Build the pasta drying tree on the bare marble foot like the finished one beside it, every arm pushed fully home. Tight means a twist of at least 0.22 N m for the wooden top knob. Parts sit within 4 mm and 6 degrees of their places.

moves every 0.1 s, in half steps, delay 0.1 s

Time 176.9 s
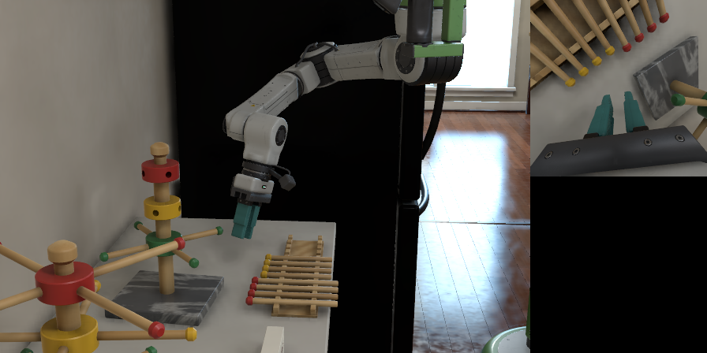C516 R493649637482597482463477410022e534562718

R613512536534450475500e474456486
R596512530526466480500
R572518523516480486500
R548522513508488492500
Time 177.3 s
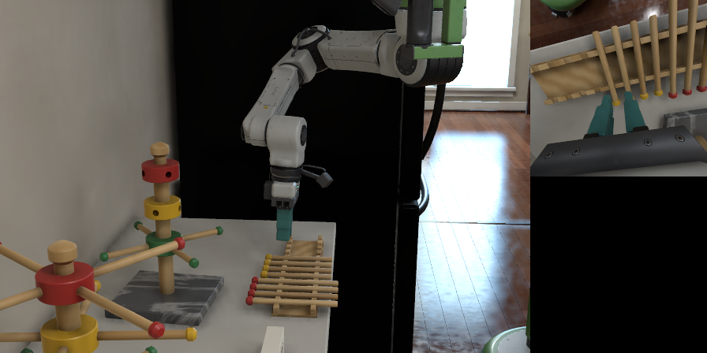C516 R511652643497600498485497401022e531556717

R528518508504494496500
R514510502
R504504500
hold
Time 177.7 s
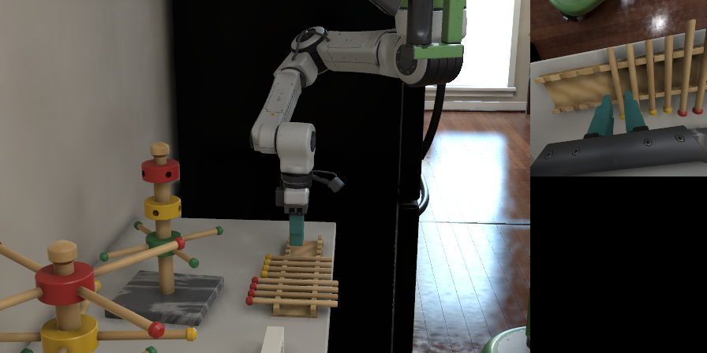C516 R517655645500600500489500401022e530558716

hold
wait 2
R500504500
R500512500
R502526500
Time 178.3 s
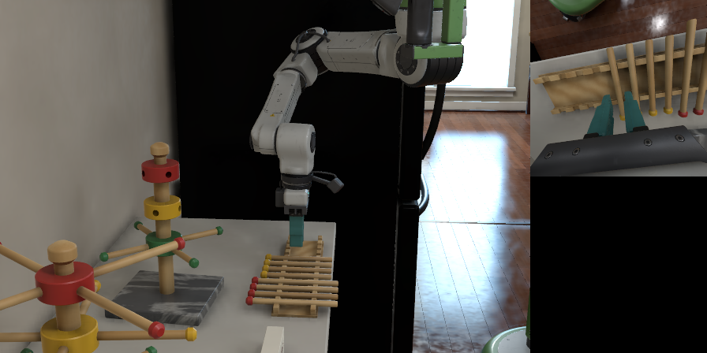C516 R517657645500600500489500401022e530558716

R502536502
R500540502
R500536500500500500478
R500526500
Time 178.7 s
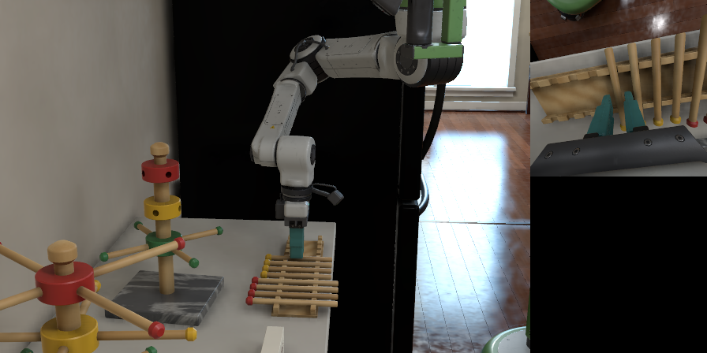C516 R517664645500600500489500401022e530563715

R500516500
hold
hold
hold
